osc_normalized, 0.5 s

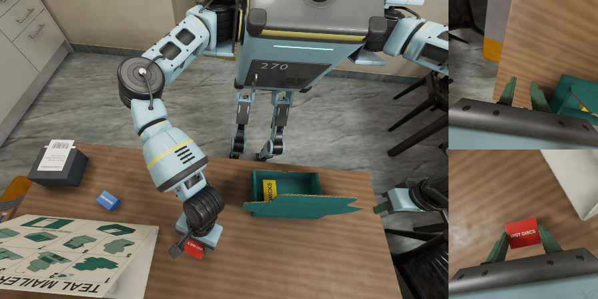R 663 -280 842, 32 -13 -94, -37 -93 1, 59. L 561 251 930, 1 1 -100, 1 -100 -1, 30. Base. Camera 705 -225 1497, -48 2 -87, -3 100 4

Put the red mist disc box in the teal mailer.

[-0.366, 0.073, 0.421, -0.002, -0.003, 0.015, -0.01, 0.000, 0.000, 0.000, 0.000, 0.000, 0.000, 0.46, 0.000, 0.000, 0.000]
